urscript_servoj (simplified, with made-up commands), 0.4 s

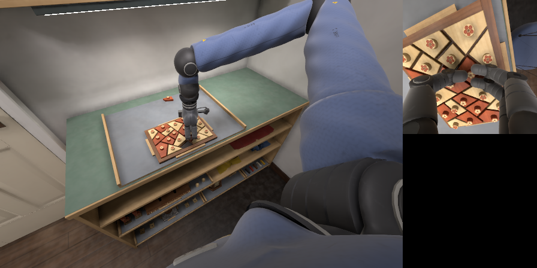R joints 113 50 -119 127 -72 1 9, 616 -275 868, 6 0 -100, -91 42 -5, 5, tips 0 -16 157, 15 11 160, -15 12 160. Torso joints 618. Base. Camera 124 -47 1434, 59 -35 -73, -51 -86 0
servoj([1.9636, 0.8776, -2.0783, 2.2214, -1.2556, 0.0165, 0.1523])
rq_move(247)
set_thumb([0.000, -0.016, 0.157])
set_index([0.015, 0.011, 0.160])
set_middle([-0.015, 0.012, 0.160])
set_torso([0.618])
set_base([0.000, 0.000, 0.0000])

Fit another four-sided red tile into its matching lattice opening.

servoj([1.9625, 0.8770, -2.0780, 2.2192, -1.2547, 0.0160, 0.1512])
rq_move(240)
set_thumb([0.000, -0.018, 0.157])
set_index([0.015, 0.014, 0.160])
set_middle([-0.015, 0.015, 0.160])
set_base([0.000, 0.000, 0.0001])
